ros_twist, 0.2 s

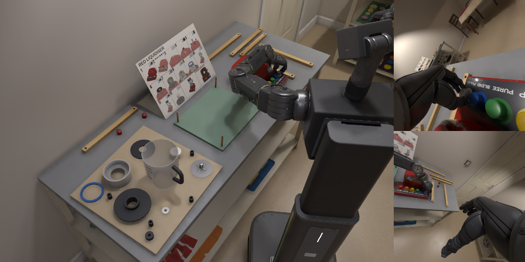R 450 -155 1286, 0 0 -100, 94 35 0, 81, tips 13 -10 103, 18 89 104, 3 90 105, -11 90 102, -24 88 86. L 664 146 905, 24 -4 -97, -38 92 -14, 15, tips 12 -25 105, 20 -52 105, 6 -52 106, -8 -36 47, -18 -35 43. Base. Camera -821 391 2051, 67 9 -74, 11 -99 -1

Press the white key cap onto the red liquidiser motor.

right_twist: {linear: {x: -0.002, y: 0.001, z: 0.001}, angular: {x: 0.00, y: 0.00, z: 0.00}}
right_gripper: {position: 0.081}
right_thumb: {thumb_x: 0.000, thumb_y: 0.000, thumb_z: 0.000}
right_index: {index_x: 0.000, index_y: 0.000, index_z: 0.000}
right_middle: {middle_x: 0.000, middle_y: 0.000, middle_z: 0.000}
right_ring: {ring_x: 0.000, ring_y: 0.000, ring_z: 0.000}
right_little: {little_x: 0.000, little_y: 0.000, little_z: 0.000}
left_twist: {linear: {x: 0.000, y: 0.000, z: 0.000}, angular: {x: 0.00, y: 0.00, z: 0.00}}
left_gripper: {position: 0.015}
left_thumb: {thumb_x: -0.010, thumb_y: 0.055, thumb_z: 0.015}
left_index: {index_x: 0.006, index_y: -0.036, index_z: 0.010}
left_middle: {middle_x: 0.000, middle_y: -0.031, middle_z: 0.010}
left_ring: {ring_x: 0.000, ring_y: 0.000, ring_z: 0.000}
left_little: {little_x: 0.000, little_y: 0.000, little_z: 0.000}
cmd_vel: {linear: {x: 0.000, y: 0.000}, angular: {z: 0.00}}
